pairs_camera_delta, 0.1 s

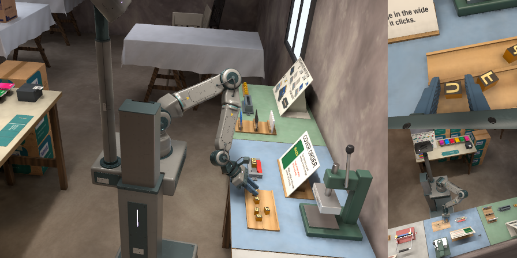R 275 273 1698, 73 65 21, -19 48 -86, 35. Base. Camera 1107, 6 -86 -50

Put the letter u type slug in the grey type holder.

position x=+0 y=+0 z=+0 | base forward=+0 left=+0 turn_left=+0.0
